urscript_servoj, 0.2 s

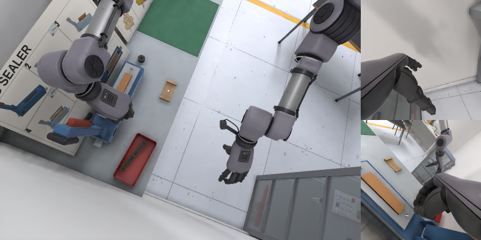R joints 18 29 73 63 -90 -95, 470 -401 112, 10 -4 -99, 8 100 -3, 18, tips 15 30 124, 22 64 125, 5 62 125, -11 40 59, -27 38 54. L joints 29 -16 35 148 31 -154, 566 -19 -4, 0 0 -100, -100 0 0, 96, tips 15 12 123, 26 -105 124, 5 -106 125, -16 -106 122, -40 -102 103. Torso joints 614. Base. Camera 674 -308 774, -29 14 -95, -10 98 18
servoj([0.3070, 0.5052, 1.2796, 1.0963, -1.5681, -1.6521]) # right
rq_move(208) # right
set_thumb([0.015, 0.030, 0.124]) # right
set_index([0.022, 0.064, 0.125]) # right
set_middle([0.005, 0.062, 0.125]) # right
set_ring([-0.011, 0.040, 0.059]) # right
set_little([-0.027, 0.038, 0.054]) # right
servoj([0.5027, -0.2817, 0.6152, 2.5760, 0.5376, -2.6838]) # left
rq_move(0) # left
set_thumb([0.015, 0.012, 0.123]) # left
set_index([0.026, -0.105, 0.124]) # left
set_middle([0.005, -0.106, 0.125]) # left
set_ring([-0.016, -0.106, 0.122]) # left
set_little([-0.040, -0.102, 0.103]) # left
set_torso([0.614])
set_base([0.000, 0.000, 0.0000])

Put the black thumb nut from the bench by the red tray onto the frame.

servoj([0.4729, 0.5017, 0.9772, 1.0639, -1.6718, -1.8171]) # right
rq_move(247) # right
set_thumb([0.017, 0.049, 0.118]) # right
set_index([0.021, 0.053, 0.122]) # right
set_middle([0.005, 0.052, 0.121]) # right
set_ring([-0.011, 0.041, 0.058]) # right
set_little([-0.027, 0.039, 0.053]) # right
servoj([0.4927, -0.2811, 0.6300, 2.5809, 0.5423, -2.6925]) # left
set_base([0.000, 0.000, 0.0004])
